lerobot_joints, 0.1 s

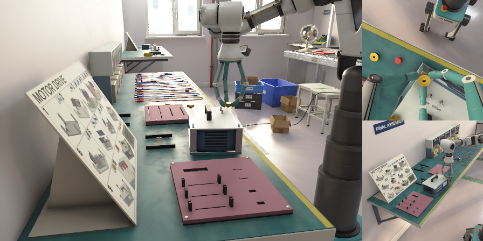R joints 60 40 -65 107 -111 100 163, 447 -110 99, 0 0 -100, 23 97 0, 21, tips 0 -15 198, 15 10 198, -15 10 199. Torso joints 419. Base. Camera 876 765 361, -27 -91 -32, -96 29 -1
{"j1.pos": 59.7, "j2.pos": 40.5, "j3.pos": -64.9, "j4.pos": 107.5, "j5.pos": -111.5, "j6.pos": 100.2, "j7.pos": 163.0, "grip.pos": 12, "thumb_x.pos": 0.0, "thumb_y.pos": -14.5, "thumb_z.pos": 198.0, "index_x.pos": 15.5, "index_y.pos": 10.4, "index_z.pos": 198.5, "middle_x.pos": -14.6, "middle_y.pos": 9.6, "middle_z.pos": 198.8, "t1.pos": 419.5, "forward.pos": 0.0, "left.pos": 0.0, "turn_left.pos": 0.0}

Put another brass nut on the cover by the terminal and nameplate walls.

{"j1.pos": 61.9, "j2.pos": 40.6, "j3.pos": -67.6, "j4.pos": 106.9, "j5.pos": -110.1, "j6.pos": 99.0, "j7.pos": 138.6, "grip.pos": 13, "thumb_x.pos": 0.0, "thumb_y.pos": -16.5, "thumb_z.pos": 198.0, "index_x.pos": 15.9, "index_y.pos": 10.7, "index_z.pos": 198.4, "middle_x.pos": -14.8, "middle_y.pos": 10.3, "middle_z.pos": 198.7, "t1.pos": 419.5, "forward.pos": 0.0, "left.pos": 0.1, "turn_left.pos": 0.0}
